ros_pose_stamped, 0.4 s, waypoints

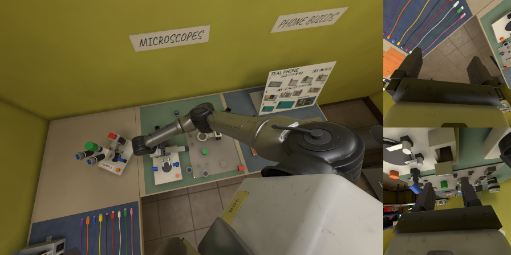R 417 -83 868, -35 -43 -83, 77 -64 0, 54. L 325 375 1142, 0 0 -100, 0 -100 0, 94. Base. Head -50 69. Camera 196 -43 1645, 23 -28 -93, -77 -64 0
right_pose: {position: {x: 0.4172, y: -0.0828, z: 0.8682}, orientation: {x: 0.866, y: 0.408, z: -0.261, w: 0.124}}
right_gripper: {position: 0.0537}
left_pose: {position: {x: 0.3250, y: 0.3750, z: 1.1425}, orientation: {x: 1.000, y: 0.000, z: 0.000, w: 0.000}}
left_gripper: {position: 0.0940}
base: {forward: 0.0000, left: 0.0000, turn_left: 0.000}
head: {pan: -0.873, tilt: 1.200}

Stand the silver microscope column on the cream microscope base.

right_pose: {position: {x: 0.3941, y: -0.1099, z: 0.8159}, orientation: {x: 0.866, y: 0.409, z: -0.261, w: 0.124}}
left_pose: {position: {x: 0.3248, y: 0.3750, z: 1.1424}, orientation: {x: 1.000, y: 0.000, z: 0.000, w: 0.000}}
head: {pan: -0.871, tilt: 1.199}
